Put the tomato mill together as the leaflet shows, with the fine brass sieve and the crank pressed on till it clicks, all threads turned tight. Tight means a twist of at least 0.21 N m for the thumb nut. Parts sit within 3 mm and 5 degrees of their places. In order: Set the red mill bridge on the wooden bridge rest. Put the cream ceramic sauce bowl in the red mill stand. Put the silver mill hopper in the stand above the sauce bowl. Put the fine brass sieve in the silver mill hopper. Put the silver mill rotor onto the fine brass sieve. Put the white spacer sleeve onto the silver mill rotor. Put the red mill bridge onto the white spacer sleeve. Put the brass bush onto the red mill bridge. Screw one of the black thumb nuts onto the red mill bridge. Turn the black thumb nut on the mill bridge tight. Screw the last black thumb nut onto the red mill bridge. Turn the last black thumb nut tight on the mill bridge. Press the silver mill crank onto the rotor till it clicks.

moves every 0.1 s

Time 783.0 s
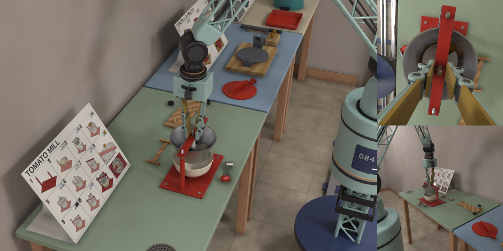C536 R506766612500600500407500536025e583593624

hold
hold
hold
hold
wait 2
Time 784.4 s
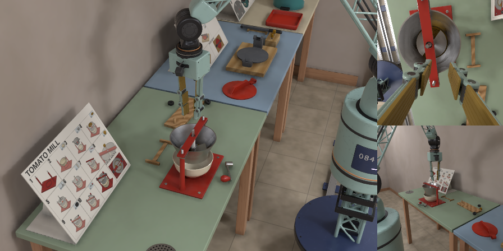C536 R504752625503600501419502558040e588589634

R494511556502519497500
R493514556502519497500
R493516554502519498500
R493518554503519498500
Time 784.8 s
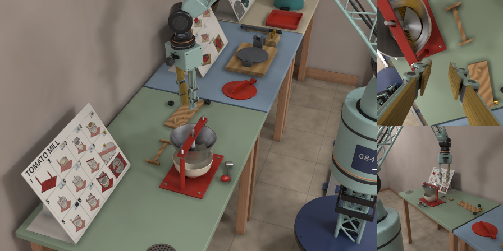C536 R501758651508600499441506581040e581594647

R494520553503519498500
R494522552503518498500
R493523552502518498500
R494523552502518498500
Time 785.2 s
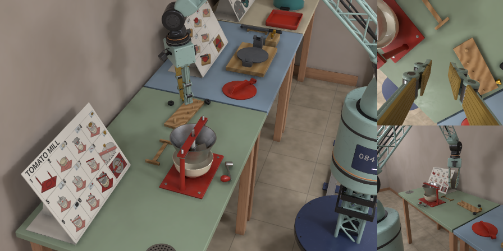C536 R499766673512599498466506594040e574602661

R494524552503519498500
R494523552503519498500
R494523551503518498500
R494523552503518498500
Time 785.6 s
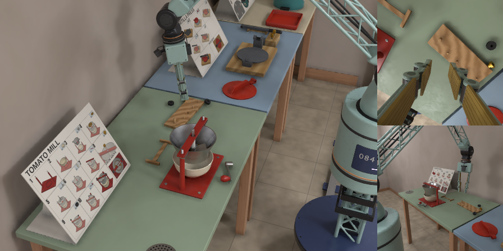C536 R497776695516599496493506600040e567613675

R493523551503519499500
R493524552502519499500
R494524552502518499500
R494524552503518498500
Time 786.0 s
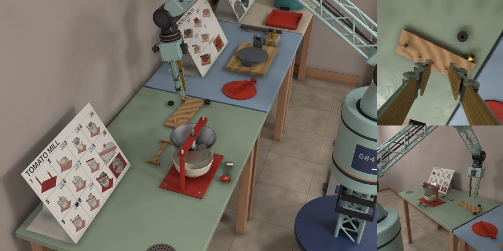C536 R494784714517598493517504598040e562625691

R494523550503518498500
R493521547502517499500
R495517538502513500500
R497512526502509500500
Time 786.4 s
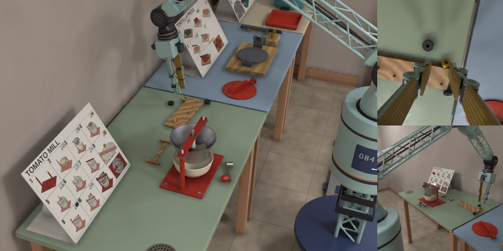C536 R492794736519598489543502590040e559639704

R498506511
R499502504502501501500
hold
hold
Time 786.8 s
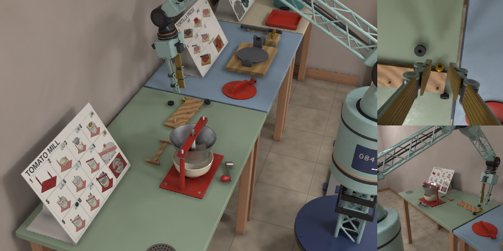C536 R491796739519598489547501588040e559640706

R502508499
R504515498
R504520498
R504518498
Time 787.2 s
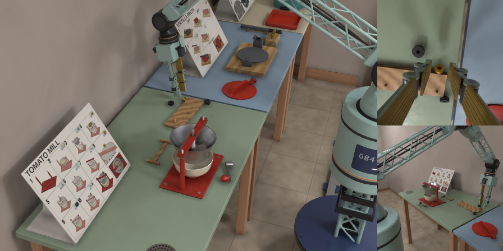C536 R493801739518598490547500588040e558642706

R503516498
R503513498
R502510499
R501508499
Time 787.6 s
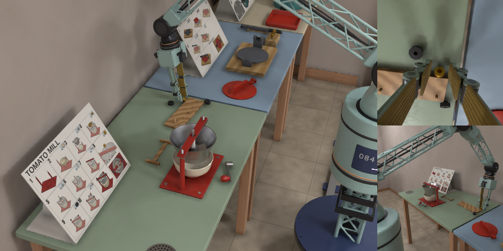C536 R494806738518598490547500588040e557645707

R501505500
hold
hold
hold
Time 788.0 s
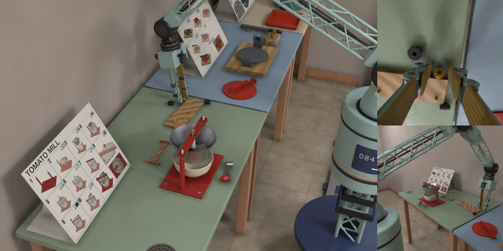C536 R494808738518598490547500588040e557645707

R500500500500500500474
hold
hold
hold
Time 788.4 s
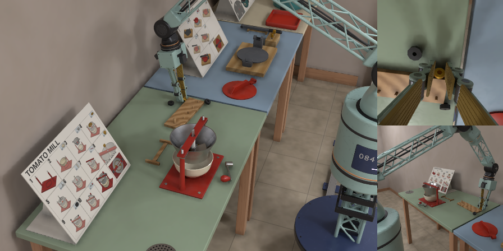C536 R494808738518598490547500588023e557645707

hold
hold
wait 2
R500493500
R499484500
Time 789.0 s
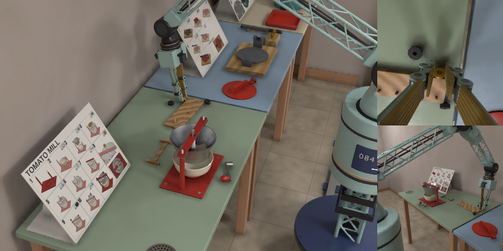C536 R494806738518598490547500588022e557645707

R498472500
R496467500501501499500
R495474500505505497500
R494486501510509495500
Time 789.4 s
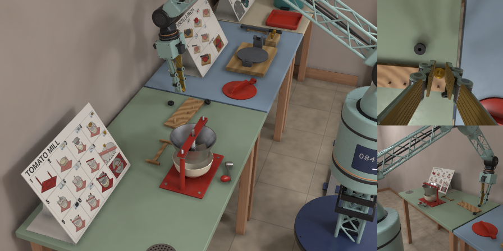C536 R493795738518598492550498587022e560638704

R494496501514511494500
R494498500515511494500
R493497501516511494500
R492497501516512494500
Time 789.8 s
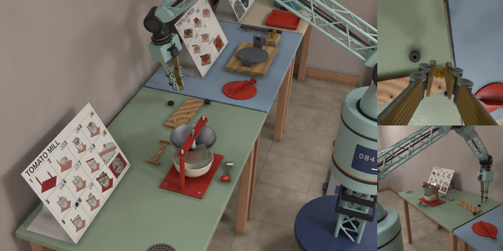C536 R490793739527596509564475573022e555640697

R491498501516511496500
R491498501517510499500
R492499501518510501500
R492499500518510502500
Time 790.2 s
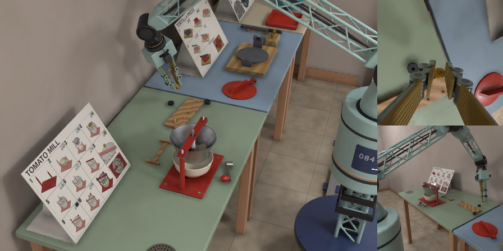C536 R486792740531592526574460554022e550643689

R491500501518509502500
R491500500518509503500
R491500501518509505500
R491500500517508507500
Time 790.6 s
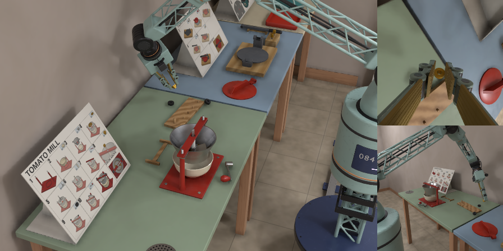C536 R483791740531585543583454532022e546646681

R491501501516507508500
R491501500516506509500
R491502501517506510500
R491503501516506511500
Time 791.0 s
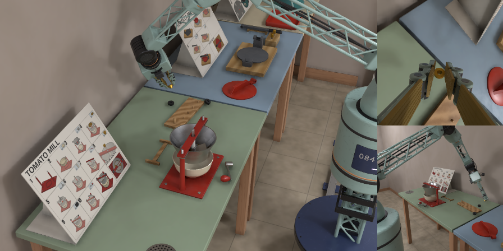C536 R479792741525577558591460514022e544647674

R492503501515505512500
R492503501514504513500
R490504500513503515500
R490505500511503516500
